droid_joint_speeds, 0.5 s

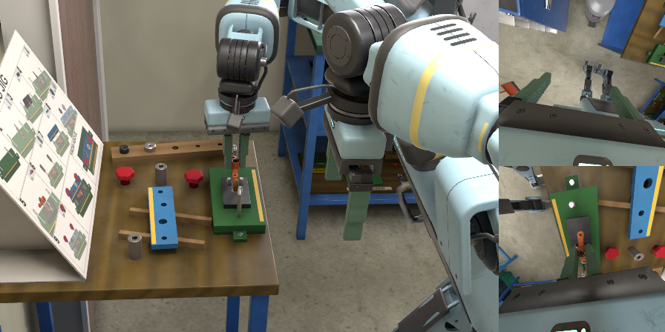R joints 123 55 -97 132 -88 87 -19, 375 -218 95, 0 -1 -100, 100 9 0, 15. L joints 14 129 56 129 -38 90 -117, 285 230 335, 0 0 -100, 0 -100 0, 110. Torso joints 408. Base. Camera 486 960 876, -10 -83 -56, -100 9 5

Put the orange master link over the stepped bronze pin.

[-0.05, -0.02, -0.02, 0.02, -0.08, -0.04, 0.16, 1.00, 0.00, 0.00, 0.00, 0.00, 0.00, 0.00, 0.00, 0.00, 0.000, 0.000, 0.000, 0.000]
